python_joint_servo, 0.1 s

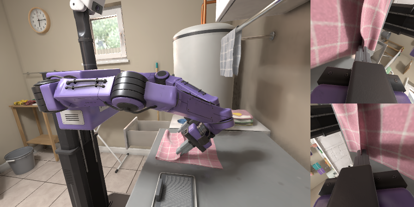R joints 96 10 51 54 10 -128 -12, 479 -116 881, -71 1 -71, 71 -1 -71, 2. L joints 92 6 59 50 7 -132 -6, 475 76 880, -71 2 -71, -71 2 71, 2. Torso joints 735. Base. Camera 508 -629 1222, -22 94 -25, 98 21 -6
right.servo_j([1.674, 0.176, 0.891, 0.942, 0.176, -2.228, -0.204])
right.gripper.move(0.002)
left.servo_j([1.602, 0.100, 1.023, 0.872, 0.130, -2.299, -0.102])
left.gripper.move(0.002)
torso.move(0.735)
base.move(0.000, 0.000, 0.000)

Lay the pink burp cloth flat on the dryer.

right.servo_j([1.673, 0.175, 0.891, 0.940, 0.177, -2.229, -0.204])
right.gripper.move(0.017)
left.servo_j([1.601, 0.099, 1.022, 0.869, 0.131, -2.300, -0.102])
left.gripper.move(0.017)
